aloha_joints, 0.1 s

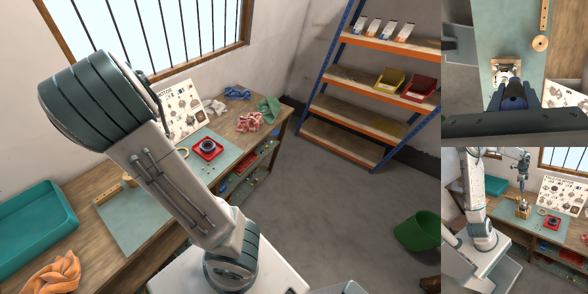R joints -37 24 -43 102 19 61 63, 538 33 294, 0 2 -100, 97 24 0, 31. Torso joints 589. Base. Camera -15 100 781, 53 -43 -73, -63 -77 0
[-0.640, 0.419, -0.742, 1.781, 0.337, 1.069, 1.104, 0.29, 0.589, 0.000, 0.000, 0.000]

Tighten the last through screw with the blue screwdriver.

[-0.725, 0.465, -0.867, 1.779, 0.413, 1.092, 1.514, 0.19, 0.590, 0.000, 0.000, 0.000]
